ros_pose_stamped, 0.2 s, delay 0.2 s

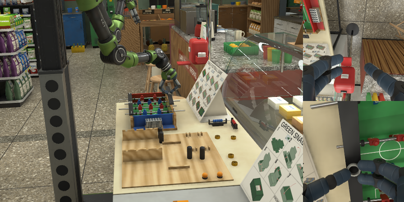R 492 139 933, 0 -2 -100, -100 5 0, 9, tips 0 -13 128, 12 15 131, -12 13 131. L 347 669 1303, 34 -3 -94, 6 100 -1, 35, tips 0 27 145, 12 -26 147, -12 -26 146. Base. Camera 252 -1919 1559, 6 95 -31, 100 -8 -4
right_pose: {position: {x: 0.4925, y: 0.1391, z: 0.9326}, orientation: {x: 0.689, y: -0.724, z: 0.005, w: 0.007}}
right_gripper: {position: 0.0095}
right_thumb: {thumb_x: 0.0000, thumb_y: -0.0128, thumb_z: 0.1279}
right_index: {index_x: 0.0115, index_y: 0.0146, index_z: 0.1306}
right_middle: {middle_x: -0.0115, middle_y: 0.0130, middle_z: 0.1310}
left_pose: {position: {x: 0.3472, y: 0.6688, z: 1.3034}, orientation: {x: 0.029, y: 0.984, z: -0.009, w: 0.175}}
left_gripper: {position: 0.0355}
left_thumb: {thumb_x: 0.0000, thumb_y: 0.0269, thumb_z: 0.1454}
left_index: {index_x: 0.0115, index_y: -0.0256, index_z: 0.1468}
left_middle: {middle_x: -0.0115, middle_y: -0.0257, middle_z: 0.1464}
base: {forward: 0.0000, left: 0.0000, turn_left: 0.000}

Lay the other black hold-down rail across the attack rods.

right_pose: {position: {x: 0.4941, y: 0.1587, z: 0.9202}, orientation: {x: 0.710, y: -0.704, z: 0.005, w: 0.003}}
right_gripper: {position: 0.0000}
right_thumb: {thumb_x: 0.0000, thumb_y: -0.0041, thumb_z: 0.1228}
right_index: {index_x: 0.0115, index_y: 0.0071, index_z: 0.1269}
right_middle: {middle_x: -0.0115, middle_y: 0.0044, middle_z: 0.1266}
left_pose: {position: {x: 0.3472, y: 0.6683, z: 1.3036}, orientation: {x: 0.029, y: 0.984, z: -0.010, w: 0.176}}
left_thumb: {thumb_x: 0.0000, thumb_y: 0.0270, thumb_z: 0.1454}
left_index: {index_x: 0.0115, index_y: -0.0257, index_z: 0.1468}
left_middle: {middle_x: -0.0115, middle_y: -0.0263, middle_z: 0.1462}
base: {forward: 0.0000, left: 0.0001, turn_left: 0.000}
